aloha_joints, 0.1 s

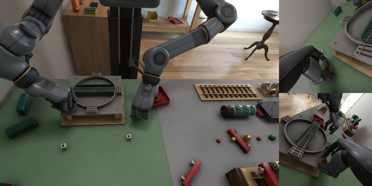R joints 17 38 -6 98 73 -89 -57, 537 -269 80, 0 0 -100, 21 98 0, 8, tips 17 29 123, 25 64 124, 6 45 63, -14 43 56. L joints 51 39 -81 100 23 -52 64, 553 -15 24, 1 1 -100, -89 46 0, 11, tips 17 -27 124, 25 -66 125, 6 -44 75, -13 -40 67. Torso joints 687. Base. Camera 903 -112 510, -68 18 -71, 17 98 9
[0.891, 0.679, -1.412, 1.752, 0.398, -0.914, 1.125, 0.12, 0.017, -0.027, 0.124, 0.025, -0.066, 0.125, 0.006, -0.044, 0.075, -0.013, -0.040, 0.067, 0.295, 0.663, -0.103, 1.704, 1.282, -1.559, -1.003, 0.09, 0.017, 0.029, 0.123, 0.025, 0.064, 0.124, 0.006, 0.045, 0.063, -0.014, 0.043, 0.056, 0.687, 0.000, 0.000, 0.000]

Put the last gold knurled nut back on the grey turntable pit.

[0.887, 0.679, -1.412, 1.748, 0.393, -0.908, 1.125, 0.10, 0.017, -0.026, 0.124, 0.025, -0.064, 0.125, 0.006, -0.043, 0.075, -0.013, -0.040, 0.067, 0.146, 0.601, -0.063, 1.881, 1.019, -1.393, -0.591, 0.00, 0.020, 0.045, 0.119, 0.024, 0.050, 0.119, 0.006, 0.045, 0.063, -0.013, 0.043, 0.056, 0.687, 0.000, 0.000, 0.000]
